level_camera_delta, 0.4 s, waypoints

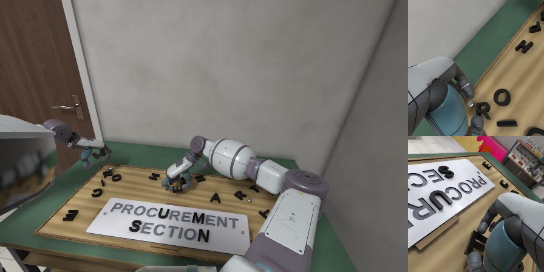R -99 645 683, 0 100 0, -98 0 -20, 23, tips 25 28 133, 25 88 135, 9 55 79. L -504 575 766, 0 100 0, -54 0 -84, 23, tips 24 -28 134, 25 -88 135, 9 -54 93. Base. Camera 689, 2 46 89, 100 -5 0

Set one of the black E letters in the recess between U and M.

R516491460499562500485t500505498i500494498m500500500 L501499500500500500500t500501500i500500500m500500500 B500500500
